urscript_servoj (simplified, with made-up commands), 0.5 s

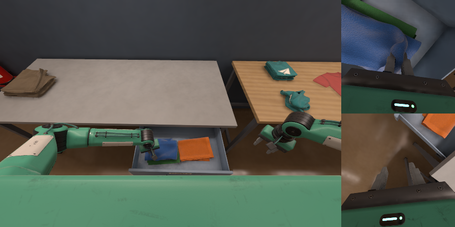R joints 61 90 -90 128 71 -67 87, 351 -441 950, -1 0 -100, 70 71 -1, 50. L joints 49 33 -100 100 47 -67 96, 406 123 726, -1 0 -100, -29 96 0, 14. Torso joints 760. Base. Head 0 54. Camera 127 -2 1541, 58 0 -81, 0 -100 0
right: servoj([1.0598, 1.5756, -1.5793, 2.2376, 1.2307, -1.1750, 1.5127])
right: rq_move(138)
left: servoj([0.8530, 0.5761, -1.7518, 1.7461, 0.8251, -1.1780, 1.6737])
left: rq_move(222)
set_torso([0.760])
set_base([0.000, 0.000, 0.0000])
set_head([0.0001, 0.9481])

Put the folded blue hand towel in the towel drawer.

left: servoj([0.8385, 0.5710, -1.7529, 1.7241, 0.8163, -1.1636, 1.6688])
left: rq_move(228)
set_base([0.000, 0.000, -0.0001])
